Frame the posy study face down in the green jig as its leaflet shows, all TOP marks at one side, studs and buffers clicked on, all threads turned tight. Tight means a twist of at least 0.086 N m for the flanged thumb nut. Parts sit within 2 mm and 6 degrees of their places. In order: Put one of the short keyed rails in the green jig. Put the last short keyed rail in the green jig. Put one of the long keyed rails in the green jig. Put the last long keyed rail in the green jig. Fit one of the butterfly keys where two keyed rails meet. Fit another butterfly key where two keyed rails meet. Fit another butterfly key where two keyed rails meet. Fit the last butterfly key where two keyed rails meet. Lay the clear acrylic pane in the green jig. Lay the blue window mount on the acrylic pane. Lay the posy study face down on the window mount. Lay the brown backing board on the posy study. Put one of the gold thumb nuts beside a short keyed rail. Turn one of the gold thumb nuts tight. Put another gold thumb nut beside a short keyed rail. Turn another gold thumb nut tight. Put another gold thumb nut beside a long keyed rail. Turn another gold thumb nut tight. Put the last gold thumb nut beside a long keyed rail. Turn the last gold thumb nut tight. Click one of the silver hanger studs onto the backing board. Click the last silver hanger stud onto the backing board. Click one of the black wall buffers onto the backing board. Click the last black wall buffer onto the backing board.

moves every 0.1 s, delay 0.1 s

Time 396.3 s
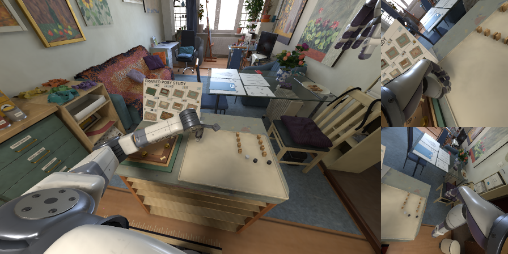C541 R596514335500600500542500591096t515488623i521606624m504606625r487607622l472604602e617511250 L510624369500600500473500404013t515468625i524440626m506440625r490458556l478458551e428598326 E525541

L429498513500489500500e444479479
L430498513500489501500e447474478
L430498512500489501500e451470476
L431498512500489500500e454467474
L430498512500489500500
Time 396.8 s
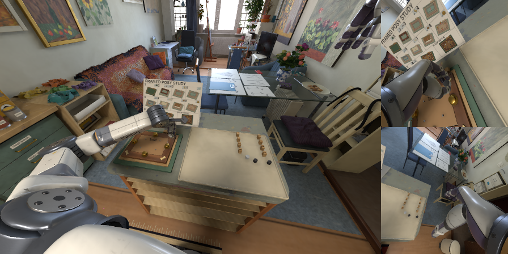C541 R596514335500600500542500591096t515488623i521606624m504606625r487607622l472604602e617511250 L474623376500600500493500400013t515468625i524440626m506440625r489457556l478458551e400587315 E525541

L429498512500488501500
L434499511500489501500
L443503510500491500500
L456508508500493500500
L473514505500495500500
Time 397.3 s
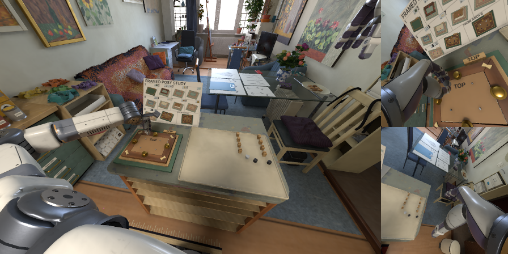C541 R596514335500600500542500591096t515488623i521606624m504606625r487607622l472604602e617511250 L443623381500600500510500401013t515468625i524440626m506440625r489457556l478458551e383567302 E525541

L487516503
L495513501
L499509500
hold
hold
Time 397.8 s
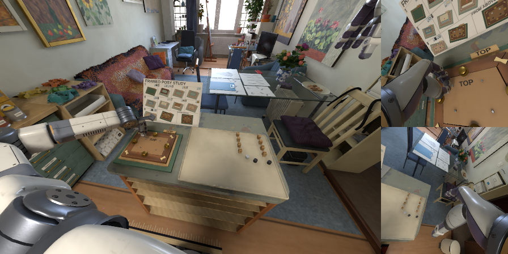C541 R596514335500600500542500591096t515488623i521606624m504606625r487607622l472604602e617511250 L436629382500600500515500401013t515468625i524440626m506440625r489457556l478458551e381564300 E525541

hold
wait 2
L500504499
L500509498
L500512497
L500511498
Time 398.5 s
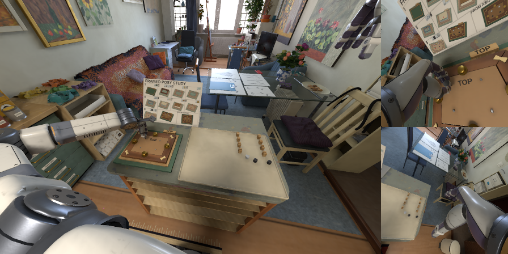C541 R596514335500600500542500591096t515488623i521606624m504606625r487607622l472604602e617511250 L436631382500600500514500401013t515468625i524440626m506440625r489457556l478458551e381565300 E525541

L500508499
L500504500
L500502500
hold
Lt501485495i498510496m500506497
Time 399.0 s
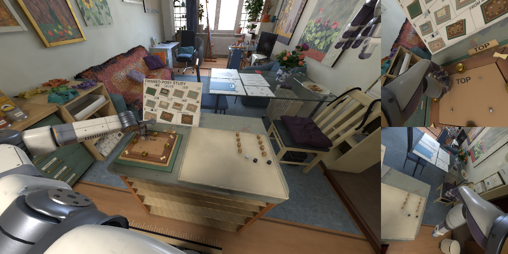C541 R596514335500600500542500591096t515488623i521606624m504606625r487607622l472604602e617511250 L436634382500600500515500401013t515468625i524440626m506440625r489457556l478458551e381566300 E525541

hold
hold
hold
L500501501
hold
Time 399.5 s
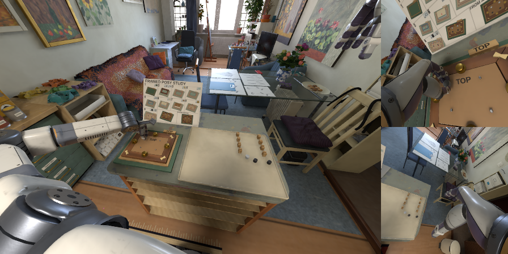C541 R596514335500600500542500591096t515488623i521606624m504606625r487607622l472604602e617511250 L436634382500600500515500401013t514469624i524441625m506440625r489457556l478458551e381566300 E525541

L499501501
L499501500
L499501499
hold
L500501498
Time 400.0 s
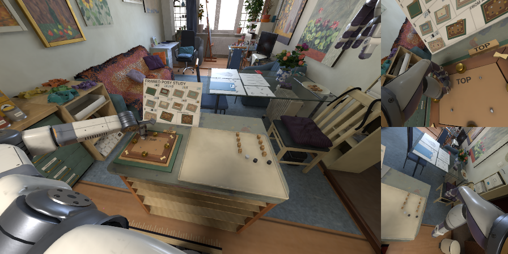C541 R596514335500600500542500591096t515488623i521606624m504606625r487607622l472604602e617511250 L435634382500600500515500401013t514469624i524441625m506440625r489457556l478458551e381565300 E525541

L501501498
L502501499
L502501501t503484495i498509497m500505498
L501501502
L500501502
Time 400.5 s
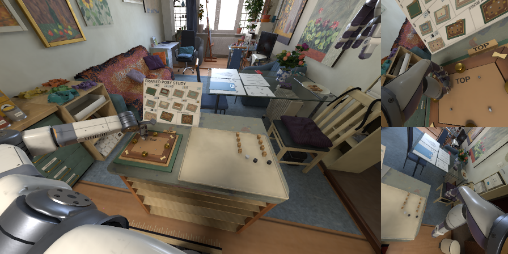C541 R596514335500600500542500591096t515488623i521606624m504606625r487607622l472604602e617511250 L436634381500600500515500401013t514468624i524441625m506440624r489457556l478458551e381566300 E525541

L500501503
L499501502
L499501500
hold
Lt504485496i498508497m500505498
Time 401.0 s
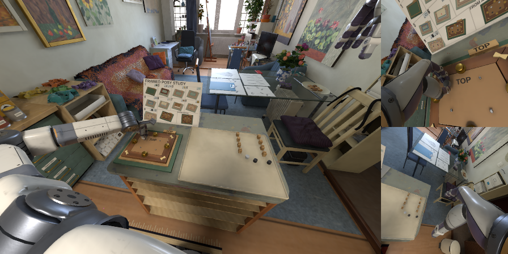C541 R596514335500600500542500591096t515488623i521606624m504606625r487607622l472604602e617511250 L436634382500600500515500401013t514468624i524441625m506440625r489457556l478458551e381566300 E525541

Lt504484495i498509497
hold
hold
L500501501
L500501502
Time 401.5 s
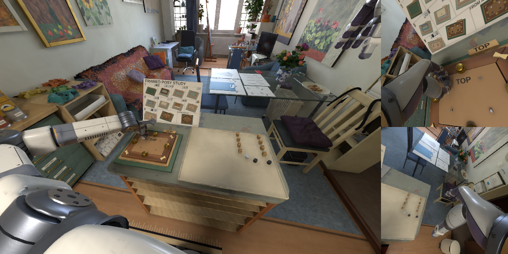C541 R596514335500600500542500591096t515488623i521606624m504606625r487607622l472604602e617511250 L436634382500600500515500401013t515468624i525440626m507440625r489457556l478458551e381566300 E525541

hold
L498500501
L498500499
L498500498
L500501497
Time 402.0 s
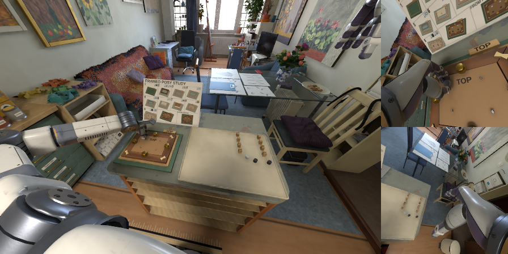C541 R596514335500600500542500591096t515488623i521606624m504606625r487607622l472604602e617511250 L435634382500600500515500401013t516468624i525440626m507440625r489457556l478458551e381566300 E525541

L501501497
L502502497
L503502498
L503502499t501485496i497511497m499506498
L502501500
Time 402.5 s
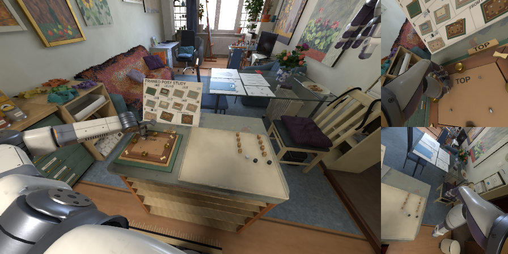C541 R596514335500600500542500591096t515488623i521606624m504606625r487607622l472604602e617511250 L436635381500600500515500401013t516467624i525439626m507439625r489457556l478458551e381566300 E525541

L501501501
L500501502
L499501501
L499501499
hold
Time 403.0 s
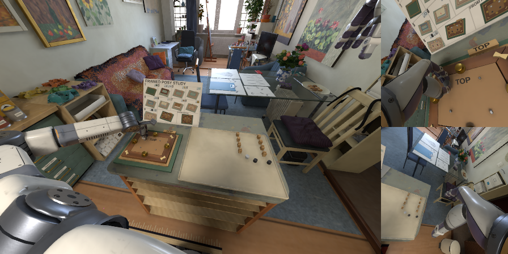C541 R596514335500600500542500591096t515488623i521606624m504606625r487607622l472604602e617511250 L436635382500600500515500401013t514468625i524440626m506440625r489457556l478458551e382567300 E525541

hold
L500501499
hold
hold
L500500500t504477491i497515494m500510495
L500500499t505470487i497519492m500513494
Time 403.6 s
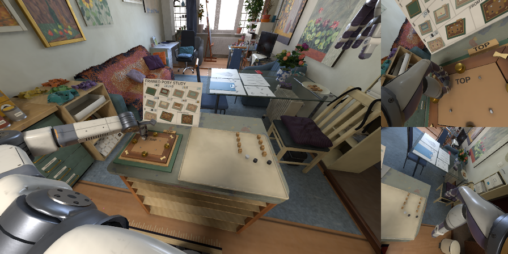C541 R596514335500600500542500591096t515488623i521606624m504606625r487607622l472604602e617511250 L436635382500600500515500401013t515468625i524440626m506439625r489457556l478458551e381566300 E525541

L500501499t505469487m499514494
L500502499
L500504499t505470487
L500506499
L500508499
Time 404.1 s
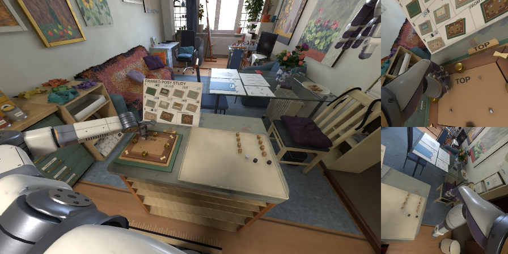C541 R596514335500600500542500591096t515488623i521606624m504606625r487607622l472604602e617511250 L436635382500600500515500401011t515467624i526441626m505440625r489457556l478458551e381566300 E525541

L500509500
L500511500
L500512500i495519492
hold
L500511499
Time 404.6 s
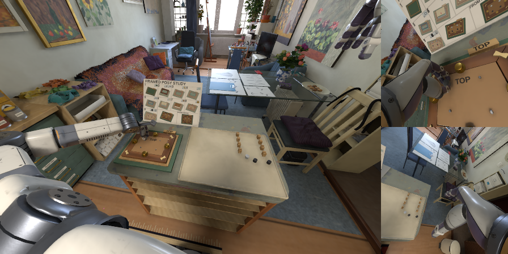C541 R596514335500600500542500591096t515488623i521606624m504606625r487607622l472604602e617511251 L436636382500600501515501401010t514466624i526442626m505441625r489457556l478458551e381567301 E525541

Lt504470487i494515494m500513494
hold
hold
L499505500498500500500
L499501500497500500500
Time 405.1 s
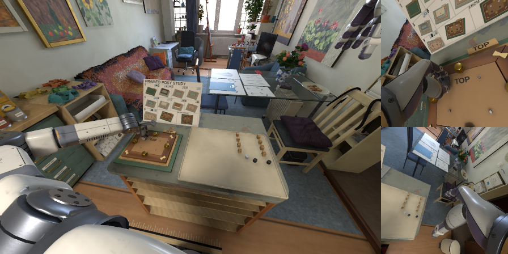C541 R596514335500600500542500591096t515488623i521606624m504606625r487607622l472604602e617511251 L436636382500600501514501401010t513466624i524440626m504440625r489457556l478458551e381567301 E525541

L499498500
L499497500
L499497500
L499497500
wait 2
L500500499
hold
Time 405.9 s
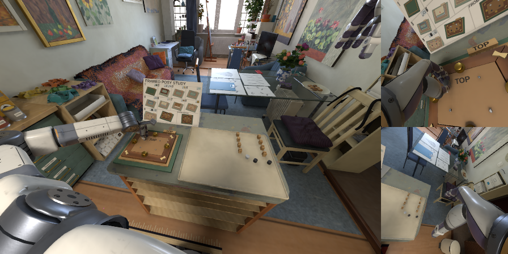C541 R596514335500600500542500591096t515488623i521606624m504606625r487607622l472604602e617511250 L436635381500600498514498401011t514466624i524440626m504440625r489457556l478458551e382567300 E525541

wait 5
Lt504472488i497518493m501514493
Lt503480492i498513495m501510495
L499498500t501494498i499504499m500503499
L499497500t500501500i499498500m500499500
Lt500503500i499496500m499497500
Lt500505500i499494500m500495500
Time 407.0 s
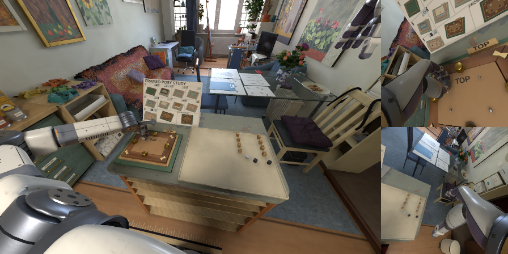C541 R596514335500600500542500591096t515488623i521606624m504606625r487607622l472604602e617511250 L436635381500600498514498401013t514467624i525439626m504439626r489457556l478458551e382566300 E525541

L500498500t500510500i499491499m501490500r500500503l500500503
Lt501508500i499493499m502494500r500502506l500501504
Lt501504500i499497499r500501504l501502506
Li500501500r500502505
Ll500500502
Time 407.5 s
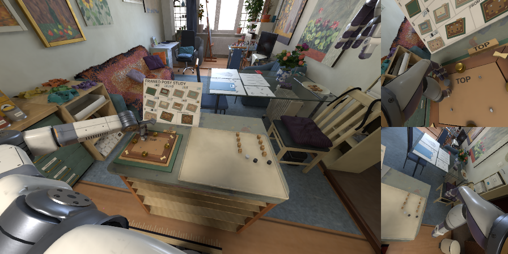C541 R596514335500600500542500591096t515488623i521606624m504606625r487607622l472604602e617511250 L436634381500600498514498401032t514476624i524429625m506430626r490458561l478460555e382566300 E525541

Li500501500r501502503l500500502
Lr500500502
Lr500500502
hold
L500499500l501501501
L501494500
L504488499
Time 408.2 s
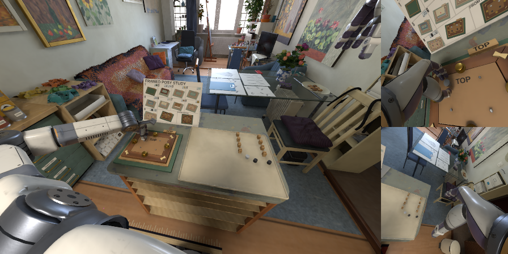C541 R596514335500600500542500591096t515488623i521606624m504606625r487607622l472604602e617511250 L436634381500600498514498401030t515476624i524431625m506430626r490460566l478461559e381566300 E525541

L513482498500503500500
L526481495500506500500t500501500i500499500m501499500
L544487492500509500500
L557494490500512500500i500499500
L566498488500514500500
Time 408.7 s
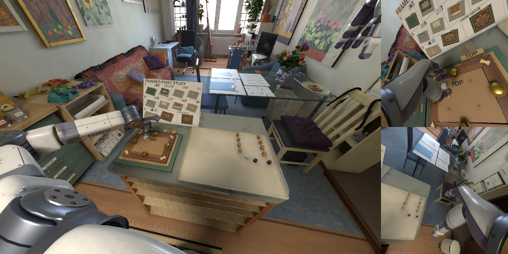C541 R596514335500600500542500591096t515488623i521606624m504606625r487607622l472604602e617511250 L446627380500600499507499400032t514477624i524430625m506429626r490460566l479461560e384570302 E525541

L569500487500514500500
L570500487500514500500
L569500487500515500500e541531525
L569500487501515499500e544526524
L568501488501514499500e547523522
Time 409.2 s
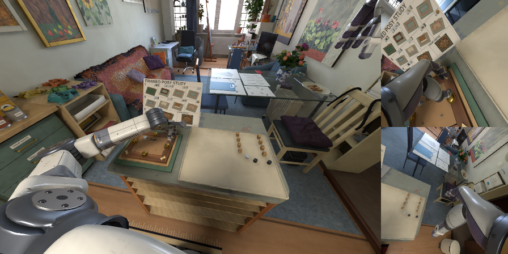C541 R596514335500600500542500591096t515488623i521606624m504606625r487607622l472604602e617511250 L481626373499600499482499402032t514477624i524429625m507429626r490460566l479461560e401590314 E525541

L569501488500514500500e551520521
L569501487500515500500
L569501487500515500500
L569501487500514499500
L569500487501514499500
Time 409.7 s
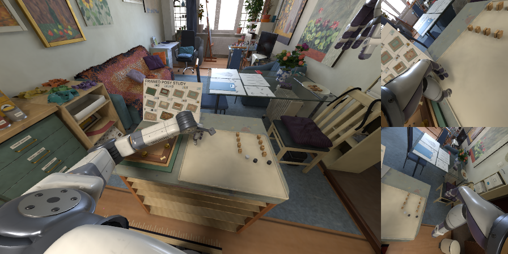C541 R596514335500600500542500591096t515488623i521606624m504606625r487607622l472604602e617511250 L516627367499600499457499410032t514477624i524429625m507429626r490460566l479461560e428600325 E525541

L569500486501515499500
L568500487500515500500e555498508
L568500488500514499500e555494506
L569500488500514499500
L567501487501514499500
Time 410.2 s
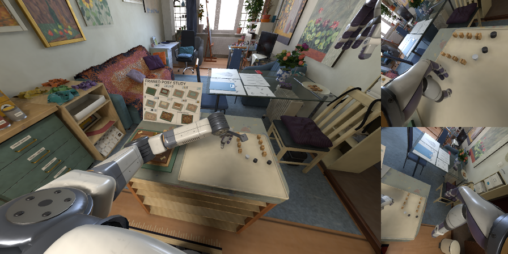C541 R596514335500600500542500591096t515488623i521606624m504606625r487607622l472604602e617511250 L552627360499600500435499424032t514477624i524429625m507429626r490460566l479461560e457600329 E525541

L560504488501513499500
L548508491500510499500
L531513495500506499500
L516517497500503499500
L505515500
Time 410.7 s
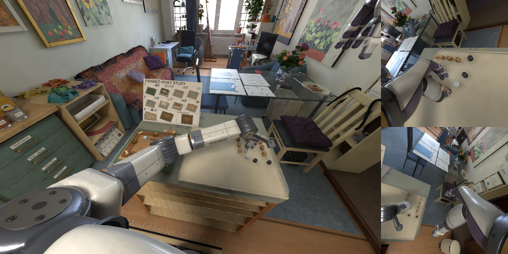C541 R596514335500600500542500591096t515488623i521606624m504606625r487607622l472604602e617511250 L579630355499600500422500438032t514477624i524429625m507429626r490460566l479461560e479597327 E525541

L501511501
hold
hold
L499500500
hold
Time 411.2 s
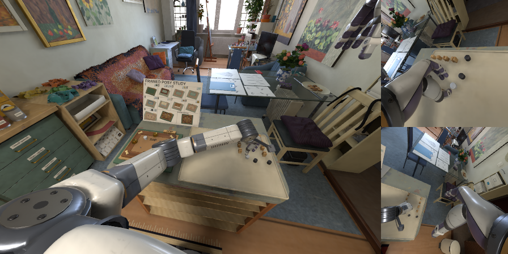C541 R596514335500600500542500591096t515488623i521606624m504606625r487607622l472604602e617511250 L581634355500600500421500439032t514477624i524429625m507429626r490460566l479461560e481599325 E525541

hold
L500500500
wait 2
L500501500
L500504500
L501509499500501500500
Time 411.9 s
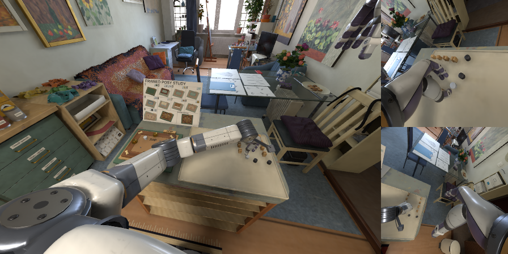C541 R596514335500600500542500591096t515488623i521606624m504606625r487607622l472604602e617511250 L581635355500600500421500439032t514477624i524429625m507429626r490460566l479461560e480599325 E525541

L501515498
L501519498t501495500i500505500m500506500
L501516498
L501511499i500505500m500506500
Lt500496500i500505500m500506500
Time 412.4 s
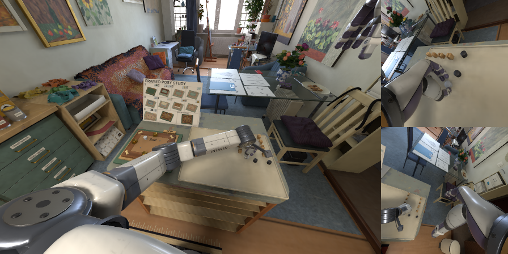C541 R596514335500600500542500591096t515488623i521606624m504606625r487607622l472604602e617511250 L581642354500600500421500439023t515473624i524434625m507434626r490460566l479461560e480602323 E525541

Li500505500m500506500
Lt500496500i500505500m500506500
Lt500501500i500505500m500501499
Li500505500
Lt500496499i500501499m499503498
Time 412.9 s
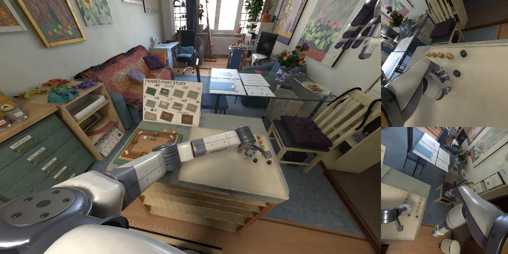C541 R596514335500600500542500591096t515488623i521606624m504606625r487607622l472604602e617511250 L581643354500600500421500439017t515472625i524440626m507440626r490460566l479461560e480602323 E525541

Lt501489498i499502499m499506499r500500498l500499498
Lr500500497l501500497
Lt501489498i499504499r500500497l501500497
Lt500490497i499505498m500506497r500500497l501500497
Lr500500497
